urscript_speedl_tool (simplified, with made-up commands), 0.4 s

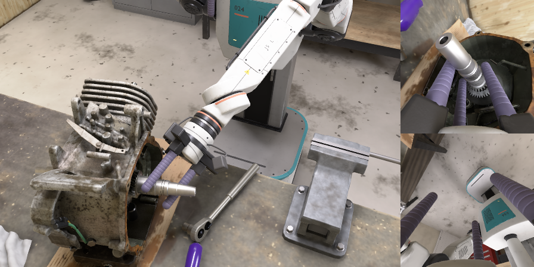R 11 477 939, 0 100 0, -92 0 39, 116. L -101 627 447, -61 36 -71, -23 -93 -29, 54. Camera 754, -1 72 70, 100 1 0

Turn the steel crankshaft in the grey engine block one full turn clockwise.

right: speedl(in_tool([0.000, -0.001, 0.000, 0.00, 0.00, 0.00]), a=5)
right: rq_move(0)
left: speedl(in_tool([0.006, 0.011, 0.008, -0.72, 0.15, 0.40]), a=5)
left: rq_move(159)
